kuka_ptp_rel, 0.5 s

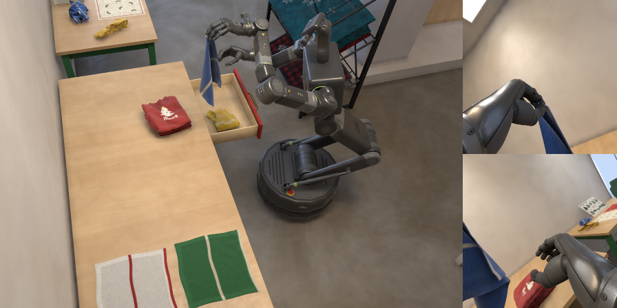R joints 49 20 -36 136 -10 -74 106, 527 -52 1051, 69 71 -17, 72 -61 34, 31, tips 15 24 124, 21 70 125, 4 70 126, -13 71 122, -27 73 109. L joints 130 19 -77 94 20 -102 69, 594 98 1302, 81 31 -50, -46 -18 -87, 0, tips 15 -46 122, 20 -59 126, 4 -58 124, -12 -54 122, -28 -55 109. Torso joints 172. Base. Camera 563 1588 2383, -4 -62 -78, -100 0 6

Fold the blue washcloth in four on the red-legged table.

R: PTP_REL {A1 -0.02, A2 -0.15, A3 -0.13, A4 0.05, A5 -0.19, A6 -0.12, A7 -0.03}
R: GRIP(31.4)
L: PTP_REL {A1 -0.04, A2 0.12, A3 0.03, A4 0.15, A5 0.00, A6 -0.03, A7 0.00}
